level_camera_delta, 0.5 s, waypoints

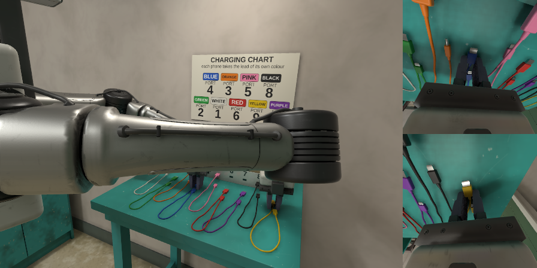R 235 368 607, 1 100 3, 98 0 -22, 15. L -7 368 724, 1 100 3, 91 1 -41, 15. Base. Camera 383, 1 24 97, 100 -3 0

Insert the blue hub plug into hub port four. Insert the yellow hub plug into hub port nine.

R502485518500511500485 L506484517500501500485 B500500500
